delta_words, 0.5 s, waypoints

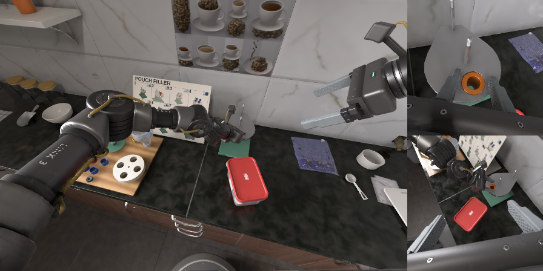R 255 243 303, -50 77 40, 54 -9 84, 110. L 153 542 501, 55 63 55, 71 0 -70, 49. Base. Camera 709, 0 75 66, 100 0 0

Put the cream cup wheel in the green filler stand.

R right 0 L left 2 up 42 near 1 tipaway 0 B500500500
